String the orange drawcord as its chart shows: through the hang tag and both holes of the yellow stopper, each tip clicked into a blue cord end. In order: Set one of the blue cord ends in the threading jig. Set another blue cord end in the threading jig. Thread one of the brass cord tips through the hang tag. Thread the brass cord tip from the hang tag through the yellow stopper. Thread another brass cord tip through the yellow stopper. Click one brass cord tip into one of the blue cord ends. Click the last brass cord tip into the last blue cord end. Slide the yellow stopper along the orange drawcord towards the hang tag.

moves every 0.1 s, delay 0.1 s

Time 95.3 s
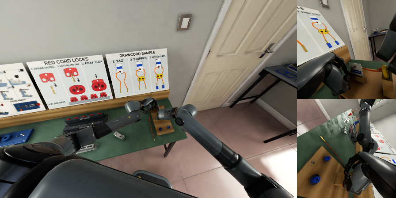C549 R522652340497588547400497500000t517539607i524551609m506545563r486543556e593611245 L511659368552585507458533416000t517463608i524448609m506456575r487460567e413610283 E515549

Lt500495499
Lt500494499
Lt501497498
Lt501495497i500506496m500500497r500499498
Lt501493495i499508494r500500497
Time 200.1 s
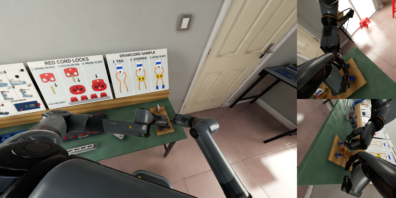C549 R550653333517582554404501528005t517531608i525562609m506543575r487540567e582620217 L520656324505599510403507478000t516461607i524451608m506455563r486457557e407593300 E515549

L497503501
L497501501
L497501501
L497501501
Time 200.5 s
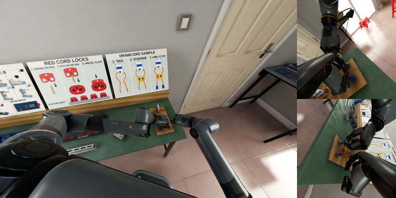C549 R550653332517583554404501528005t517531608i525562609m506543575r487540567e582620217 L520656323504599510403507478000t516460608i524450608m506455563r486457557e407592301 E515549

Li499511493
hold
hold
hold
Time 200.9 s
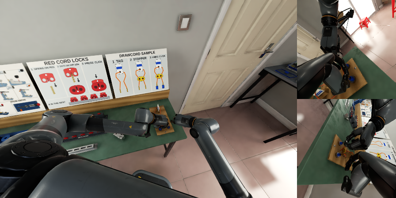C549 R550653332517583554404501528005t517531608i525562609m506543575r487540567e582620217 L519656324504599510403507478000t516460608i524450608m506455563r486457557e407592300 E515549

L498500501
L498499501
L498498501
L497498501t503488493
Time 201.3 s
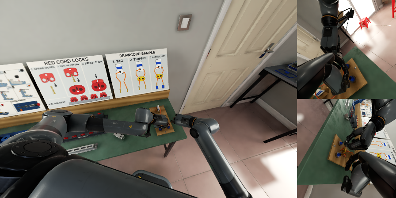C549 R550653332517583554404501528005t517531608i525562609m506543575r487540567e582620217 L519655323504599510403506478000t516460608i524450608m506455563r486457557e407592301 E515549

L497497501
hold
L499498500
hold
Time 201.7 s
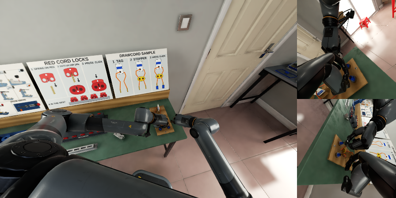C549 R550653332517583554404501528005t517531608i525562609m506543575r487540567e582620217 L519655324504599510403506478000t516460608i524450609m506455563r486457557e406592301 E515549

hold
hold
hold
hold
hold
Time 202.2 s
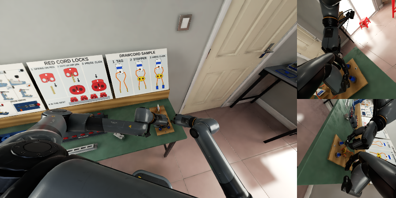C549 R550653332517583554404501528005t517531608i525562609m506543575r487540567e582620217 L519654323504599510403506478000t516460608i524450609m506455563r486457557e406592301 E515549

hold
hold
Lt502492495i499507495m500500502r500500502
L498501501t501501498i500497498m500501507r500501505
Lt501508501i501490500m500500508r500502509
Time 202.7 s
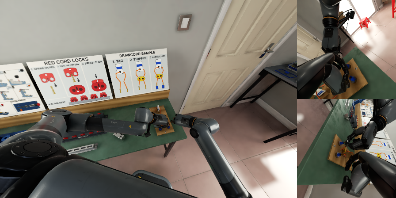C549 R550653332517583554404501528005t517531608i525562609m506543575r487540567e582620217 L519655324504599510403506478000t516460607i524449609m506456566r487458559e406592301 E515549

Lt501510501i501489500m500500506r500502507
Lt501508500m500500505r500501505
R500500500500501500500 Lt500503499
Li500500501
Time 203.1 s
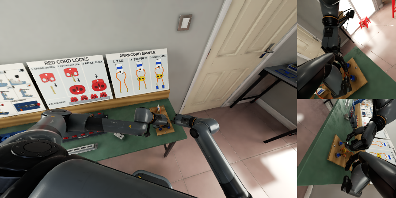C549 R550653332517583554404501529005t517531608i525562609m506543575r487540567e582620217 L519655324504599510403506478005t518469607i525438609m506456574r487460566e406592301 E515549

R500500500 Lm500500501
L500500500i500501500
L500501500
hold
hold
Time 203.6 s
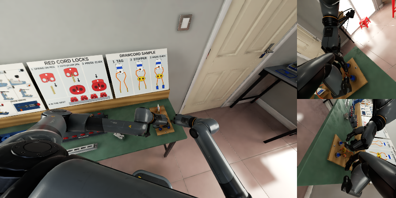C549 R550653332517583554404501529005t517531608i525562609m506543575r487540567e582620217 L519655324504599510403506478005t517469607i525439609m506456575r487460567e406592301 E515549

R503498502498500500500 L500498500
R506495505496500501500 L500495500
R511492510492500502500 L500490500
R514491513489500503500 L500487500
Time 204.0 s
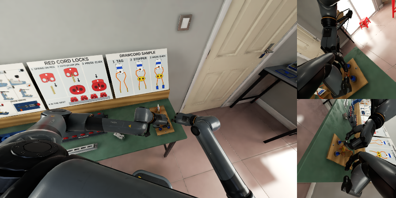C549 R552652334517585550404501529005t517531608i525562609m506543575r487540567e583620219 L519653324504599510403506478005t517469607i525439609m506456575r487460567e406591301 E515549

R513491512491500503500 L496486502498498499500
R509493508494500502500 L492488504495495498500
R504496503496500501500 L485489505492491497500
R501498501 L480491507489487497500
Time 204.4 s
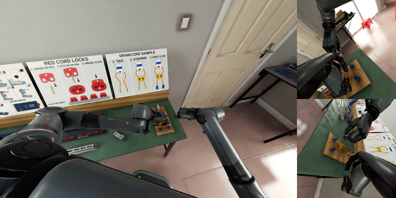C549 R556649338514591540404502529005t517531608i525562609m506543575r487540567e587618228 L517648324506600505404507472005t517469607i525439609m506456575r487460567e404588301 E515549

L478492508488486496500
R500500500 L478493508488486496500
L477493509488486496500
L477493509488486496500
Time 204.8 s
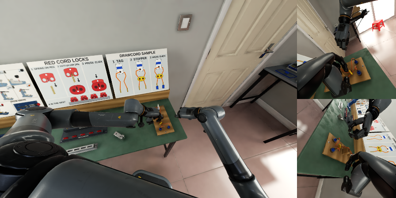C549 R557649338513591539404502529005t517531608i525562609m506543575r487540567e588617230 L506644328513598488414505450005t517469607i525439609m506456575r487460567e394581296 E515549

L478493508488486496500
L479493507489487496500
L484495506491490497500e490483495
L490497504494494498500
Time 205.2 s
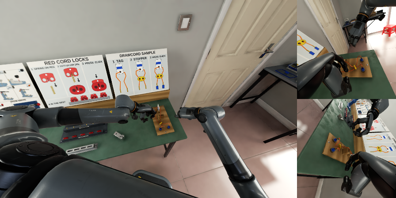C549 R557649338513591539404502529005t517531608i525562609m506543575r487540567e588618230 L499641331521595477424501435005t517469607i525439609m506456575r487460567e390576293 E515549

hold
L499499501499499500500
hold
hold
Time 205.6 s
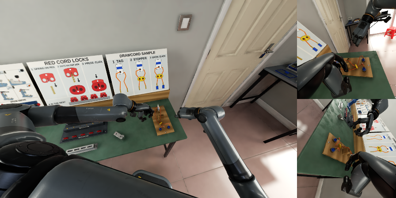C549 R557649338513591539404502529005t517531608i525562609m506543575r487540567e588618230 L497641331523594473427499432005t517469607i525439609m506456575r487460567e388573292 E515549

hold
L501501499500497500500
L503503499500494500500
L505504499500490501500
L507505500500485501500
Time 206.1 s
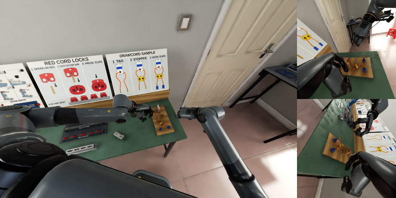C549 R557649338513591539404502529005t517531608i525562609m506543575r487540567e588618230 L498642331524594475431498428005t517469607i525439609m506456575r487460567e388577291 E515549

L508505500500482501500
L508505500500481501500
L509505499501481501500
L509506499501481501500
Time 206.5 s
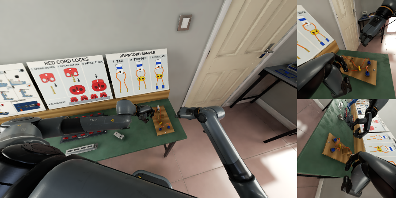C549 R557649338513591539404502529005t517531608i525562609m506543575r487540567e588618230 L501644332528594481453497412005t517469607i525439609m506456575r487460567e392590285 E515549

L509506499500481501500
L509506499500481501500e519527493
L509506499500481501500e521526494
L509507499500481501500e523525494
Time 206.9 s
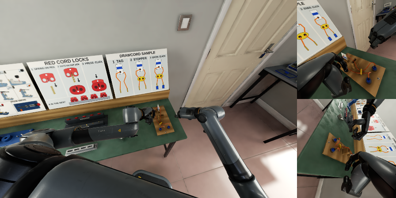C549 R557649338513591539404502529005t517531608i525562609m506543575r487540567e588618230 L505646332531595490480497402005t517469607i525439609m506456575r487460567e400602282 E515549

L510506499500481501500e525524495
L510506499500481501500e527522496
L510506499500481501500
L509506499500481501500
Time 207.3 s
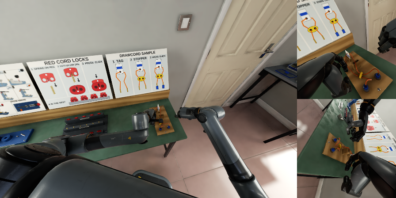C549 R557649338514591539404502529005t517531608i525562609m506543575r487540567e588617230 L509649332532595499508496400005t517469607i525439609m506456575r487460567e411612279 E515549

L509506499500481501500
L510506499500481501500
L510506499500481501500e531512499
L510506499499482502500
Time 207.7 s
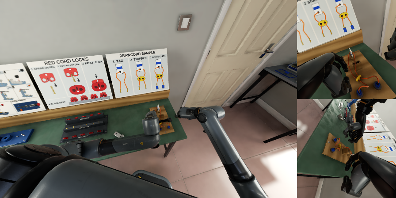C549 R557649338514591539404502529005t517531608i525562609m506543575r487540567e588617230 L513651332529595507536496407005t517469607i525439609m506456575r487460567e424619277 E515549

L509505500499482501500
L509505500500483501500
L506504500500487501500
L504502499500492501500
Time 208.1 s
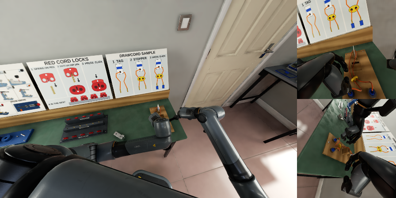C549 R557649338514591539404502529005t517531608i525562609m506543575r487540567e588618230 L517654331525596513559496419005t517469607i525439609m506456575r487460567e436622276 E515549

hold
hold
hold
hold
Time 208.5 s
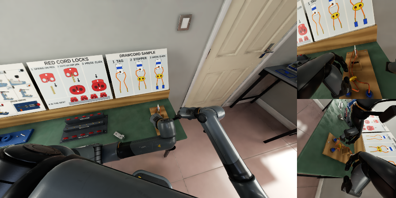C549 R557649338513591539404502529005t517531608i525562609m506543575r487540567e588618230 L517654331523596515563497422005t517469607i525439609m506456575r487460567e438622276 E515549

hold
L501504501
L502509502
L503512502
L503513502
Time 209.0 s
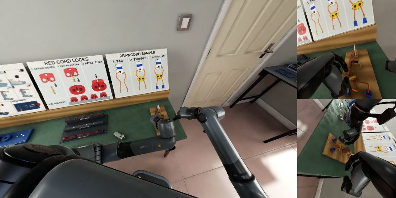C549 R557649338513591539404502529005t517531608i525562609m506543575r487540567e588618230 L518656332523596515563497422005t517469607i525439609m506456575r487460567e438622276 E515549

L503512502
L502509501
L501506501
L501504500
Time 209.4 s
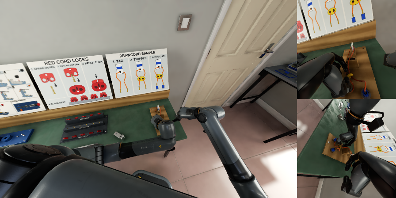C549 R557649338513591539404502529005t517531608i525562609m506543575r487540567e588618230 L519661333523596515563497422005t517469607i525439609m506456575r487460567e439622275 E515549

L501502500
L500501500
hold
hold
Lt500498500i500503500
